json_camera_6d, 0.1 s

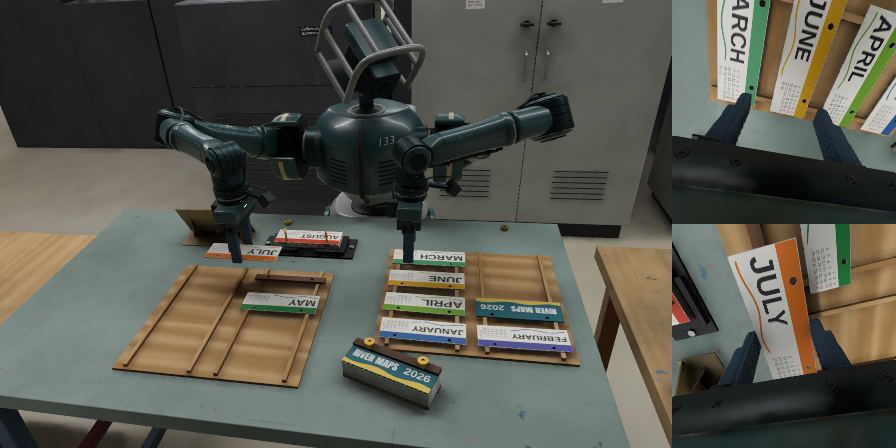R -202 54 1111, 7 86 50, -19 50 -84, 55. L 155 48 1090, 5 86 51, -18 51 -84, 70. Base. Camera 696, -7 -86 -51
{"right": {"position": [-0.202, 0.054, 1.111], "rotation": [0.979, 0.039, -0.202, -0.194, 0.502, -0.843], "gripper": 0.055}, "left": {"position": [0.155, 0.048, 1.090], "rotation": [0.982, 0.048, -0.183, -0.182, 0.511, -0.840], "gripper": 0.070}, "base": [0.000, 0.000, 0.000]}

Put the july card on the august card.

{"right": {"position": [-0.166, 0.030, 1.145], "rotation": [0.978, 0.037, -0.204, -0.194, 0.510, -0.838], "gripper": 0.049}, "left": {"position": [0.183, 0.073, 1.085], "rotation": [0.982, 0.044, -0.186, -0.182, 0.510, -0.841], "gripper": 0.070}, "base": [0.000, 0.000, 0.000]}
